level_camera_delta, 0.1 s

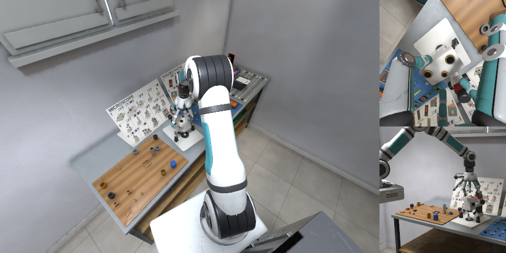R -35 686 694, -2 100 2, -66 -3 76, 80, tips 0 -48 147, 113 -37 129, 28 39 146, -28 39 147, -113 -37 129. Base. Camera 904, 0 75 66, 100 0 0

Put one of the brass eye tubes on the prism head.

R500500500500500500503t500497501i498501502m502502501r498502501l502500502 B500500500
